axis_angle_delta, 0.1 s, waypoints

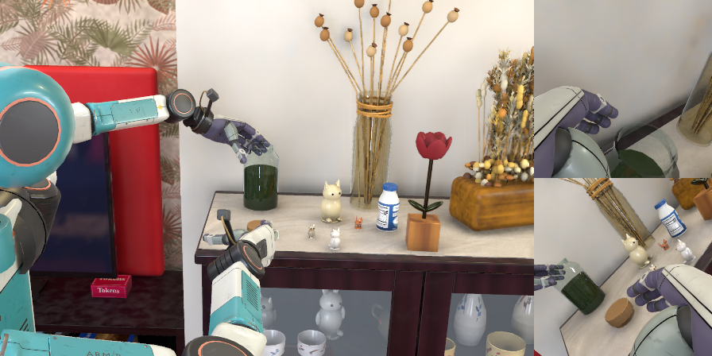R 345 446 67, -49 85 -21, 87 50 0, 93, tips 15 -15 119, 21 109 116, 4 111 120, -13 111 117, -28 107 95. L 380 771 134, 67 -32 -67, -43 -91 0, 93, tips 15 19 118, 21 -111 115, 4 -111 120, -12 -111 116, -28 -104 96. Camera 376 -735 579, 2 95 -32, 100 -2 2

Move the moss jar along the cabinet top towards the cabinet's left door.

right position: 0.0 0.0 0.0; rotation: -0.13 0.76 -0.64 0.6; thumb: 0.0 0.0 0.0; index: 0.0 0.1 0.1; middle: 0.0 0.0 0.0; ring: 0.0 0.0 0.0
left position: 1.0 -0.5 -1.1; rotation: 0.49 0.87 0.09 0.5; thumb: 0.0 -0.6 0.2; index: 0.0 0.5 0.3; middle: 0.0 0.4 0.2; ring: 0.0 0.3 0.2; little: 0.0 0.1 0.1
